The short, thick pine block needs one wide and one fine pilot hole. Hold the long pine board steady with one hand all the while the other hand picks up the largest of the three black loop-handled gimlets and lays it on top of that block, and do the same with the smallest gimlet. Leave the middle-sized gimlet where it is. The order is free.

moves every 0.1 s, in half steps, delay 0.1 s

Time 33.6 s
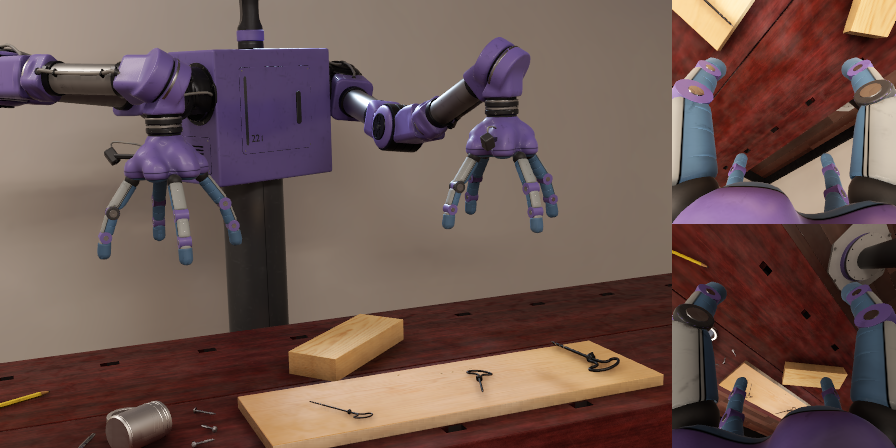C510 R429571609500600500593500538195t500390679i609500679m500609679r391500679 L573570647500600500407500463195t500610679i610500679m500390679r390500679

hold
Ri503500499r497500499
Ri513500494r487500494
Ri523500489r477500489
Ri526500486r474500486
Ri522500486r478500486
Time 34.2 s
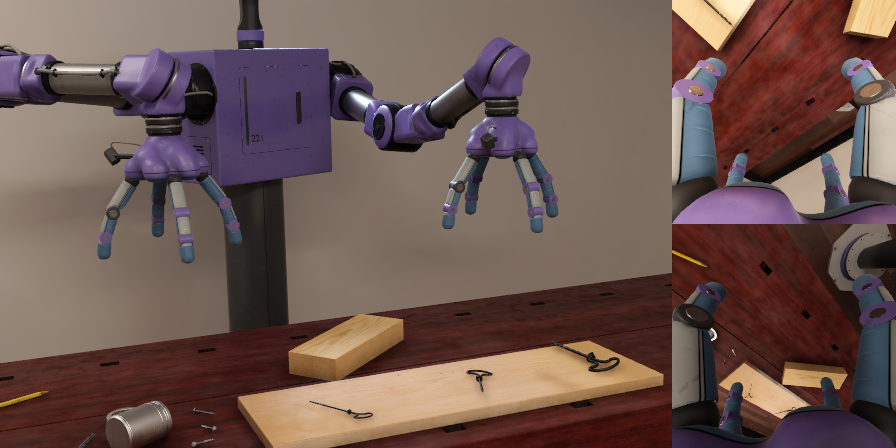C510 R429571609500600500593500538195t500390679i626500672m500609679r374500672 L573570647500600500407500463195t500610679i610500679m500390679r390500679

Ri515500488r485500488
Ri509500492r491500492
hold
Rt500501500m500499500
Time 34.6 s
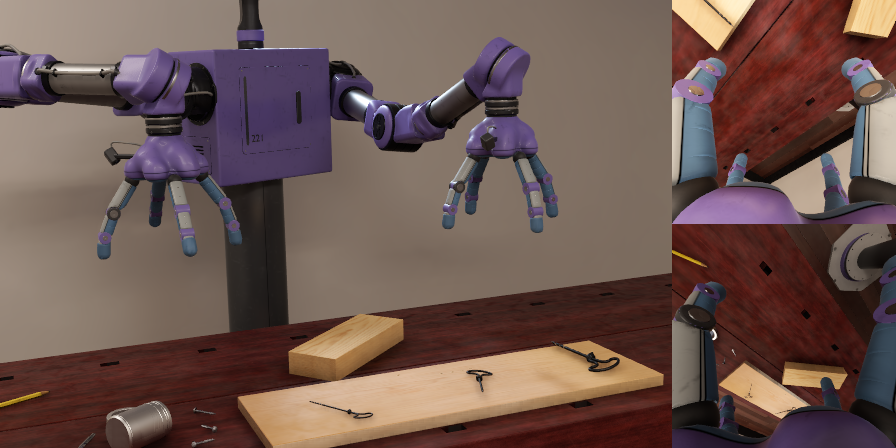C510 R429571609500600500593500538195t500390679i645500658m500609679r355500658 L573570647500600500407500463195t500610679i610500679m500390679r390500679

R507504495502498495500t500512500m500488500
R514510487503494488500
R523516477506490478500t500511500m500489500
R532518469506488469500t500506499m500490499
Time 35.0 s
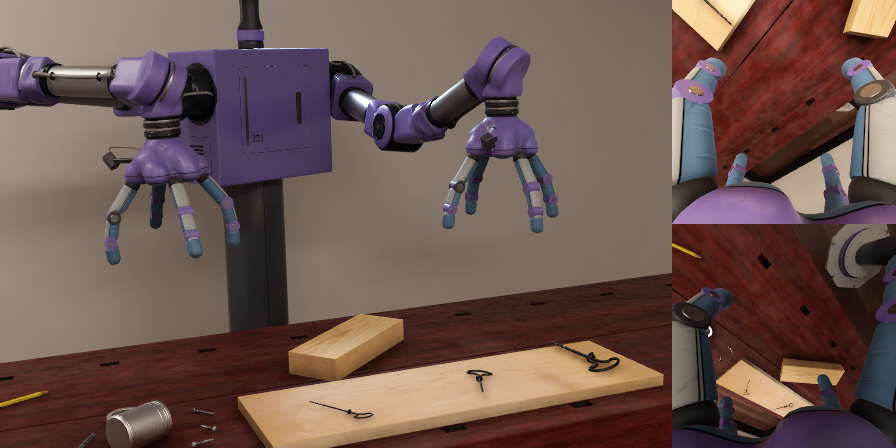C510 R431573607506600502591494540177t500402679i646500657m500598679r354500657 L573570647500600500407500463195t500610679i610500679m500390679r390500679

R537520464506488465500t500505500m500489500
R539520465504490463500t500505500m500489500
R540522467504490463500t500507500m500488500
R538522468503490462500t500508500m500489500
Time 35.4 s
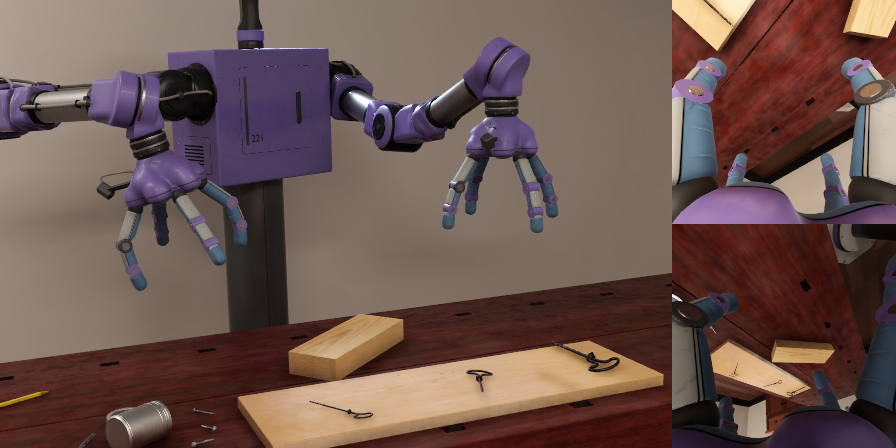C510 R439577601530595508583470547158t500408679i646500657m500586679r354500657 L573570647500600500407500463195t500610679i610500679m500390679r390500679

R538522468501492462500t500508500m500489500
R537522469501494462500t500508500m500495500
R537524469500496461500t500508500m500495500
R535524470498498461500t500508500
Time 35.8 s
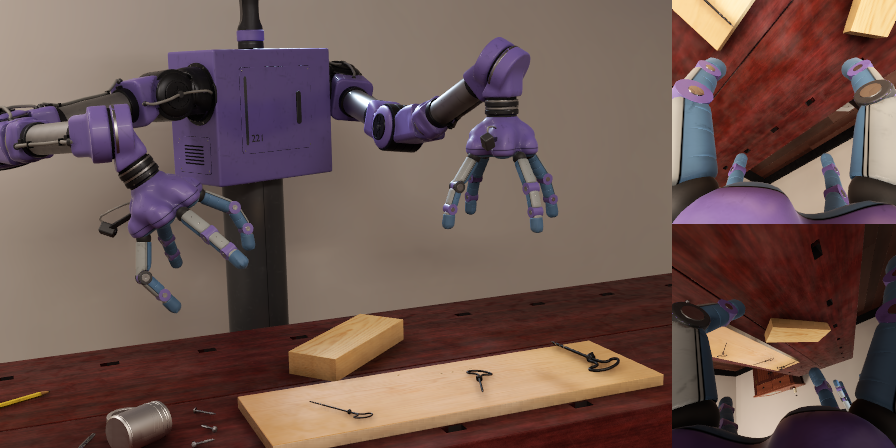C510 R448581595555583512568447551137t500419679i646500657m500575679r354500657 L573570647500600500407500463195t500610679i610500679m500390679r390500679

R532522473498500461500t500503500m500499500
R531520476498502461500t500504500i498500502m500488499r502500502
R530520478497506462500t500502500i501500500m500499500r499500500
R531518480495508463500t500505500i500500501m500494500r500500501
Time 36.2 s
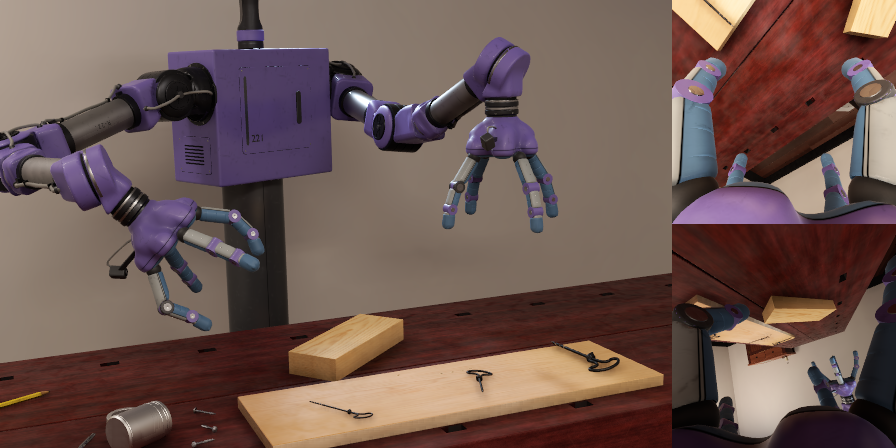C510 R455585589576564512550431552124t500425679i645500658m500568679r355500658 L573570647500600500407500463195t500610679i610500679m500390679r390500679

R530518483496512465500t500502500i501500499m500505500r499500499
R529520487496514465500
R526518491496518465500i501500499r499500499
R525518493495522467500i504500496r496500496
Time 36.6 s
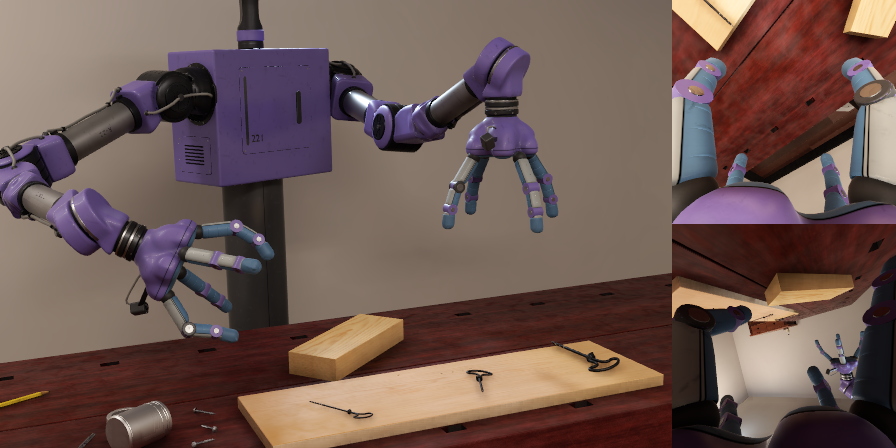C510 R462588586590543503535422551124t500428679i643500660m500571679r357500660 L573570647500600500407500463195t500610679i610500679m500390679r390500679

R525516498495524469500
R526512500496526471500i504500497r496500497
R530506500498530475500
R533504501499532478500i502500498r498500498
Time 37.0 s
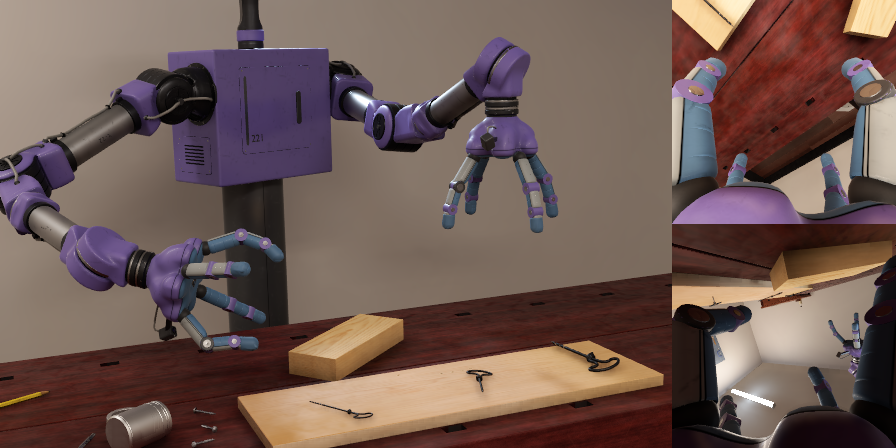C510 R468590584596522485526416548125t500428679i645500659m500572679r355500658 L573570647500600500407500463195t500610679i610500679m500390679r390500679

R534502503501534482500
R535500506505536487500
R533498512507536491500
R529498516508536494500
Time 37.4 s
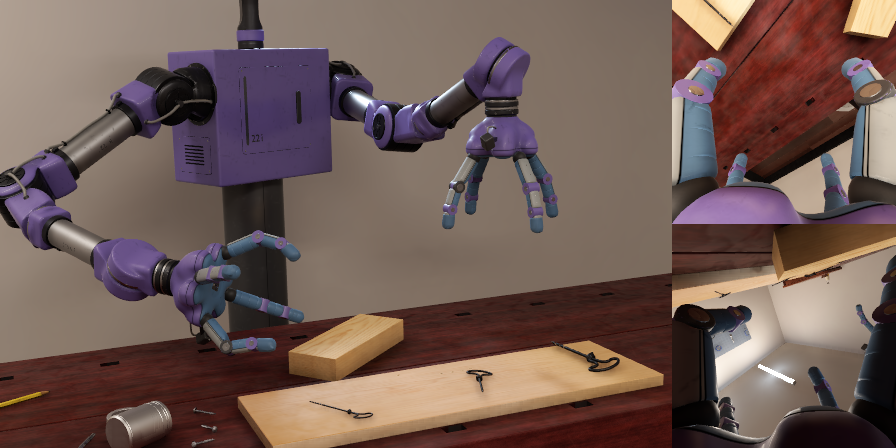C510 R475590584592511462527412540125t500428679i646500657m500572679r354500657 L573570647500600500407500463195t500610679i610500679m500390679r390500679

R521498519513536499500
R513496520515536500500
R504494524515536500500
R499492527516534502500
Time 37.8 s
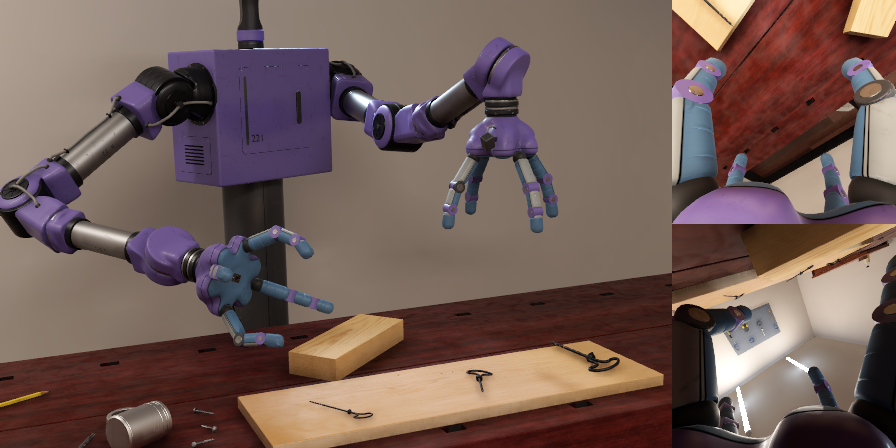C510 R478590586581514443534409526125t500427679i646500657m500572679r354500657 L573570647500600500407500463195t500610679i610500679m500390679r390500679

R497492528519532505500
R497496528525528507500
R499498529528524510500
R503502527530520513500
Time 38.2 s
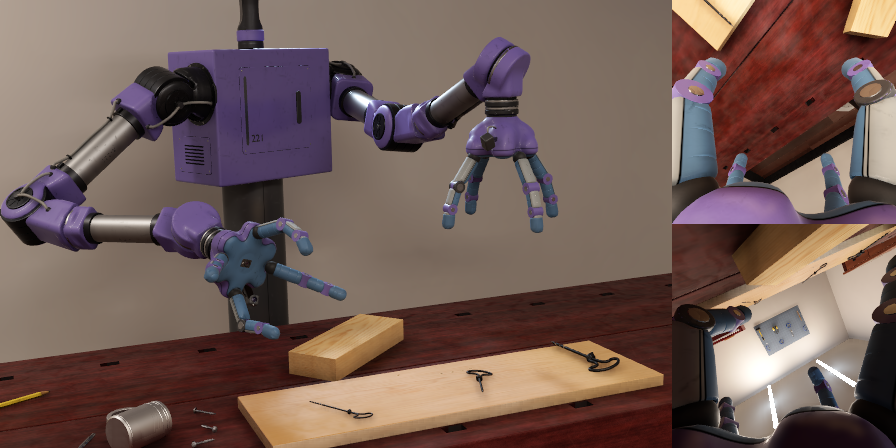C510 R477589592565525428539408504125t500427679i646500657m500572679r354500657 L573570647500600500407500463195t500610679i610500679m500390679r390500679

R509506525532514514500
R513508520533510516500
R519510518534504518500
R522512516535500520500
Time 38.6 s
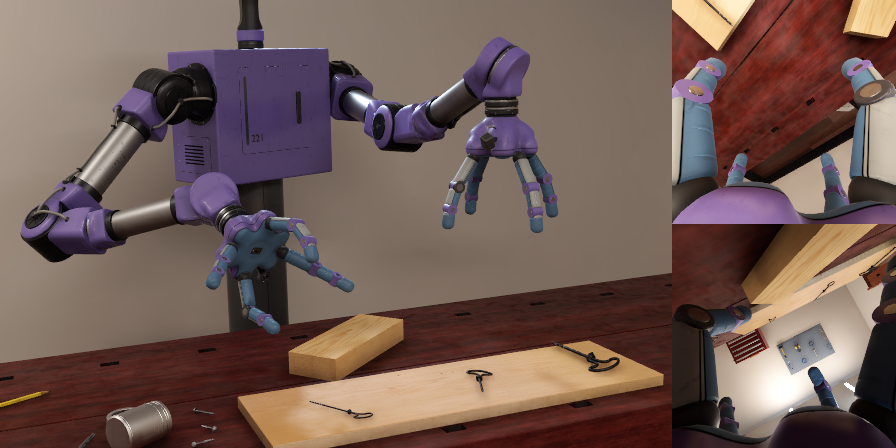C510 R479591598552550431548416476125t500427679i646500657m500572679r354500657 L573570647500600500407500463195t500610679i610500679m500390679r390500679

R525514513535498520500
R529516511535496520500
R531520511533496521500
R530520509533494521500
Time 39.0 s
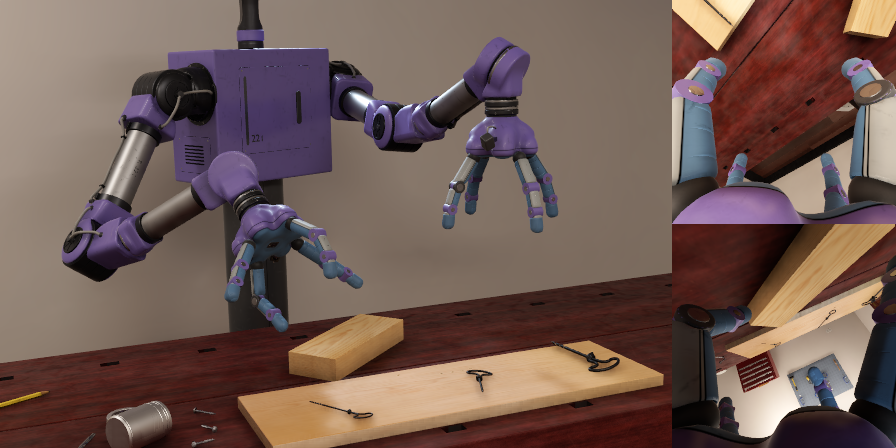C510 R484595601545572447560432458125t500427679i646500657m500572679r354500657 L573570647500600500407500463195t500610679i610500679m500390679r390500679

R532522508531494521500
R532526508532492523500
R534528509530492524500
R533528510528492525500
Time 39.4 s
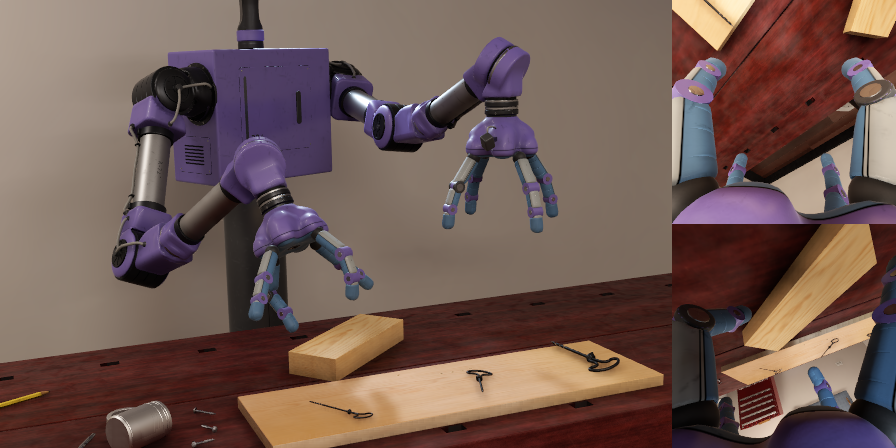C510 R490600604535588468572453448125t500427679i646500657m500572679r354500657 L573570647500600500407500463195t500610679i610500679m500390679r390500679

R533528512528492525500
R533528512526490526500
R531524511521490524500
R529518511517490519500
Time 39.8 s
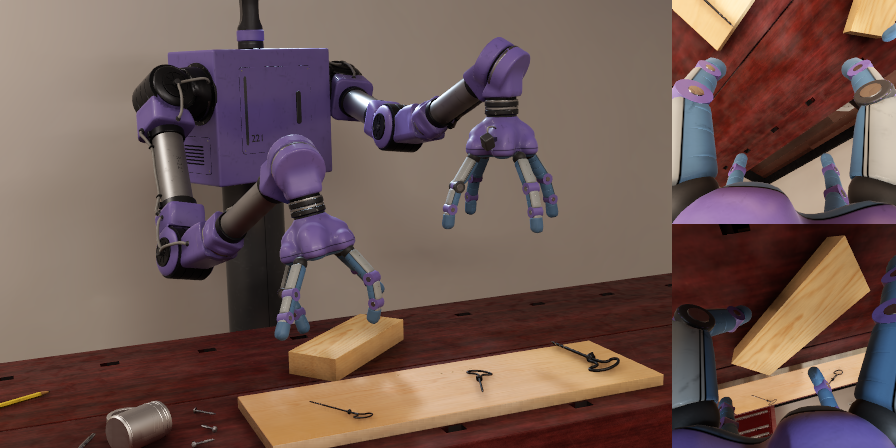C510 R497607607520597489582477447125t500427679i646500657m500572679r354500657 L573570647500600500407500463195t500610679i610500679m500390679r390500679

R522512510513492514500
R516508506509494511500
R510506502
hold
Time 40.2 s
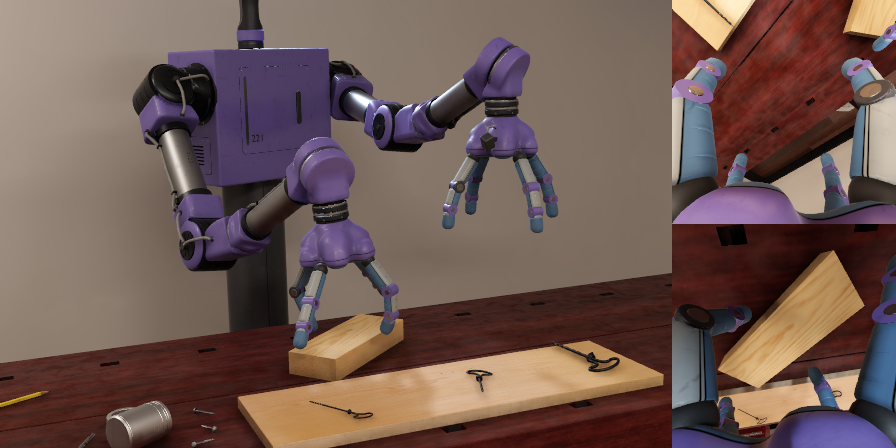C510 R501609609512599498586489450125t500427679i646500657m500572679r354500657 L573570647500600500407500463195t500610679i610500679m500390679r390500679

R500500500500500500500
hold
hold
R498516501503500503500t500507500m500493500
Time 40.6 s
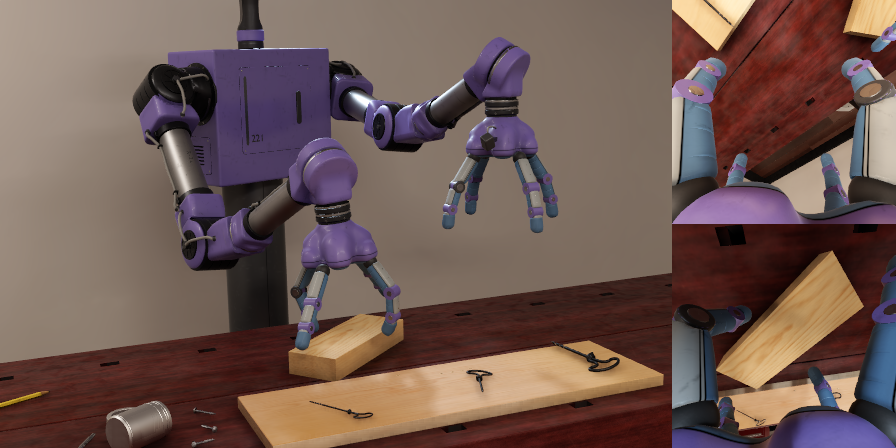C510 R502609609511599499586490450125t500427679i646500657m500572679r354500657 L573570647500600500407500463195t500610679i610500679m500390679r390500679

R496532502504502505500t500512500m500488500
R496536502504502505500t500512500m500488500
R498528501504500505500t500512500m500488500
R498516501t500512500m500488500
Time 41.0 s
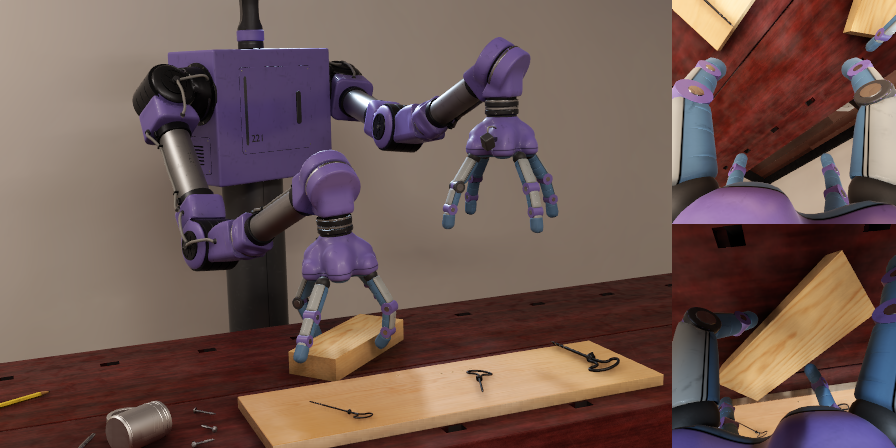C510 R501615610508600502586494449102t500439679i646500657m500561679r354500657 L573570647500600500407500463195t500610679i610500679m500390679r390500679

Rt500512500m500488500
Rt500503499m500497499
Rt500507498i496500504m500489497r504500504
Rt500514495i493500506m500478493r507500506
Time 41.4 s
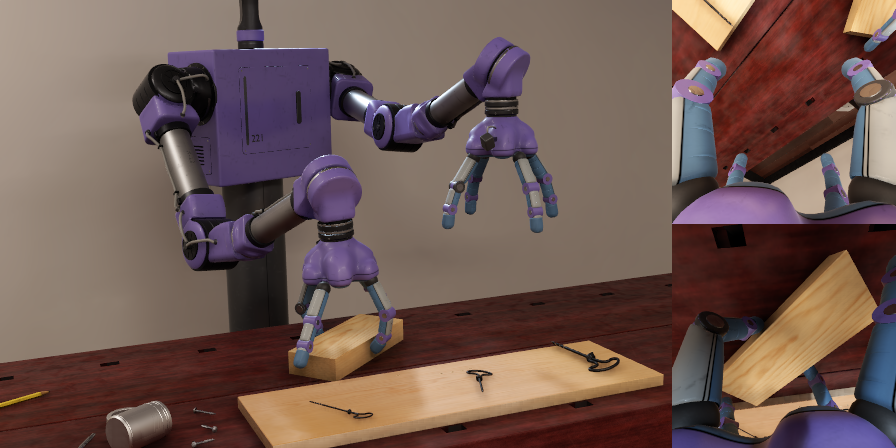C510 R501617610507600502586495449086t500448679i646500657m500554679r354500657 L573570647500600500407500463195t500610679i610500679m500390679r390500679

Rt500519493i493500506m500472490r507500506
Ri492500506r508500506
R500496500t500520493i492500506m500471490r508500506
R498490501500502500500i492500506r508500506
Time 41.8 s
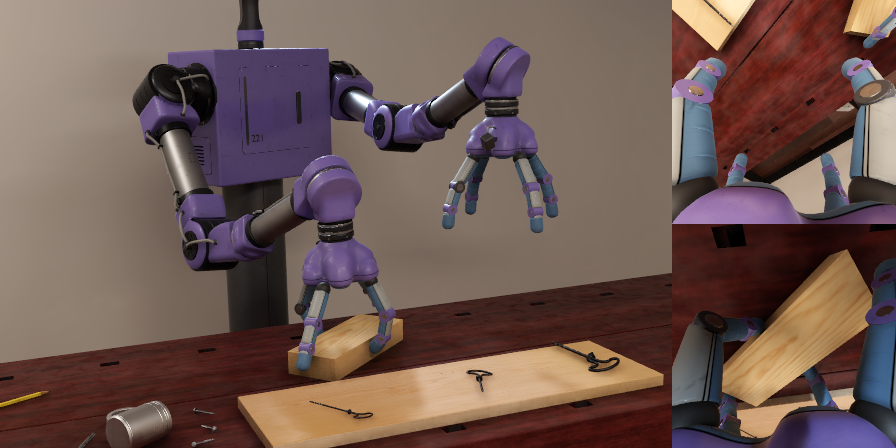C510 R501617610507600502586495449083t500450678i637500665m500552678r362500665 L573570647500600500407500463195t500610679i610500679m500390679r390500679

R494484501500504500500i492500505r508500505
R482482504499508498500i492500505r508500505
R466486506500512500500i492500505r508500505
R448490510502520499500i492500505r508500505
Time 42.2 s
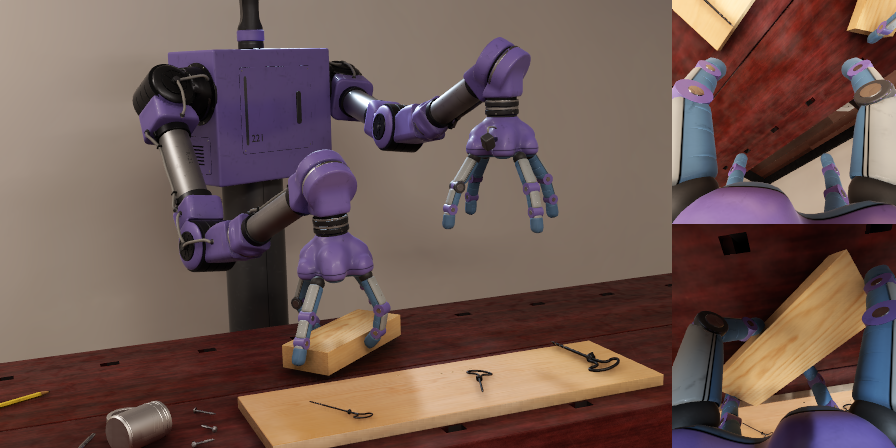C510 R499614610507600502584495447083t500450678i632500669m500552678r367500668 L573570647500600500407500463195t500610679i610500679m500390679r390500679

R435494511502524499500
R429498511500528500500
R427500512500528500500
R430500511503526501500
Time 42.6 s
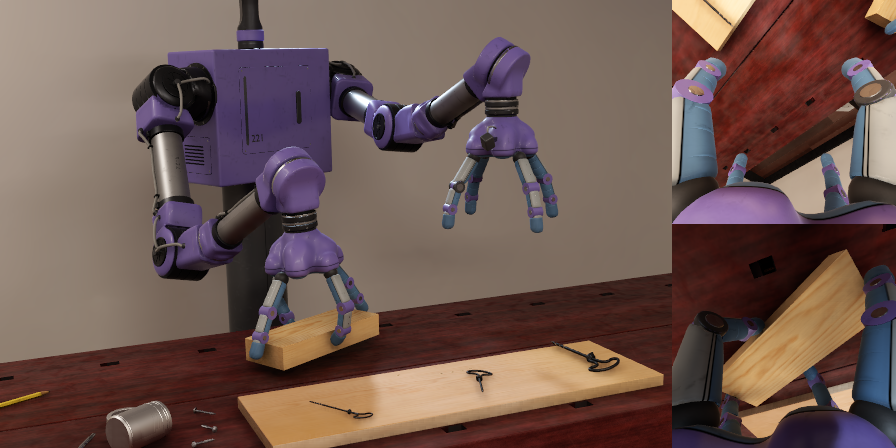C510 R484613613508600500572494431083t500450678i631500669m500552678r368500668 L573570647500600500407500463195t500610679i610500679m500390679r390500679

R435500511503524501500
R443500509503522501500
R447502508503520501500
R455500507500516500500
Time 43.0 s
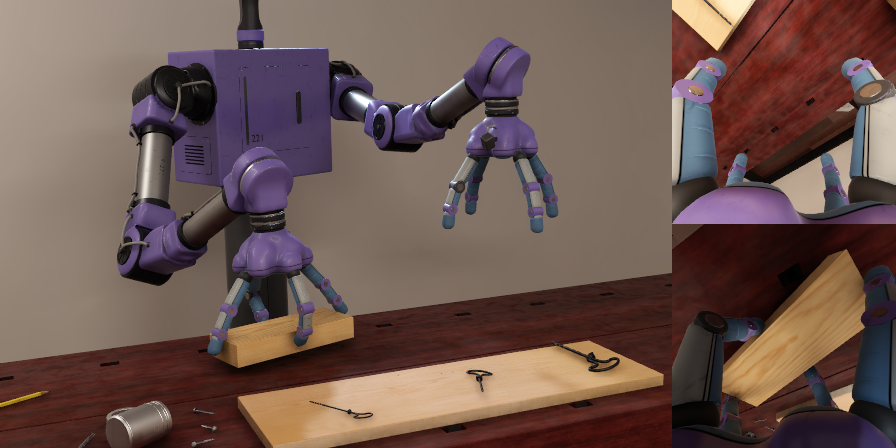C510 R471613615508600499559495420083t500450678i631500669m500552678r368500668 L573570647500600500407500463195t500610679i610500679m500390679r390500679

R461500506500514500500
R470506506500512500500
R477512503503508501500
R487514501502504499500
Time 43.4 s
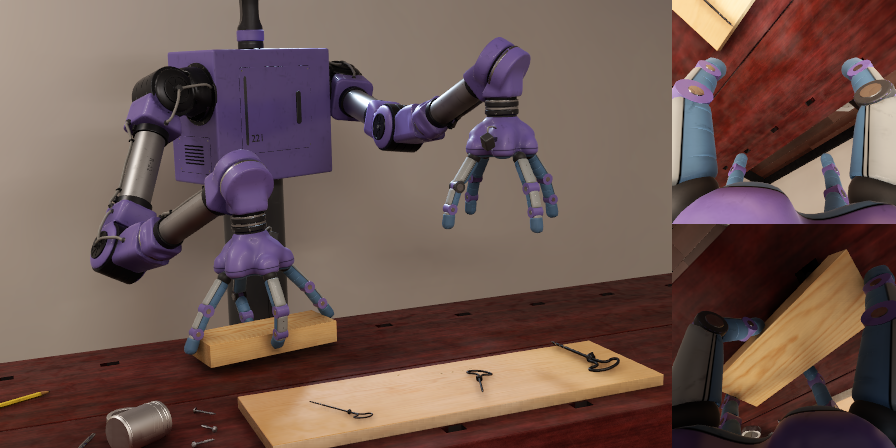C510 R464614616508600498551495414083t500450678i631500669m500552678r368500668 L573570647500600500407500463195t500610679i610500679m500390679r390500679

R494512501500502500500
hold
R500500500
hold
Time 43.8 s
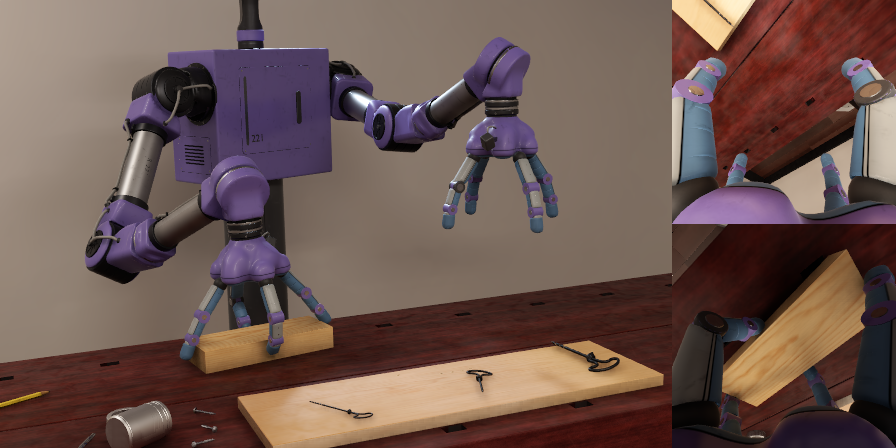C510 R462617617508600499549495413083t500450678i631500669m500552678r368500668 L573570647500600500407500463195t500610679i610500679m500390679r390500679

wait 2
R500502500t500510497i496500503m500485496r504500503
Rt500499500i500500501m500499500r500500501
Rt500498500m500502500
R500496500t500496500i502500499m500504500r501500500
R503476497501502497500t500489500i502500498m500510500r502500501
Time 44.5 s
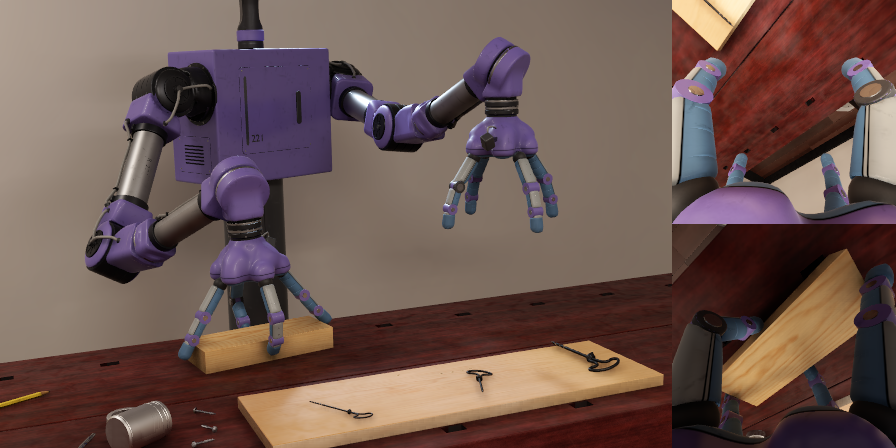C510 R462617616508600499550495413087t500447678i633500669m500554679r365500667 L573570647500600500407500463195t500610679i610500679m500390679r390500679

R509456490500504496500t500476500i513500489m500523500r498500498
R521440469500510489500t500468500i510500491m500531500r489500491
R537436449500516480500t500463500i509500492m500537500r488500491
R546440434500522474500t500466500i504500496m500535500r491500493
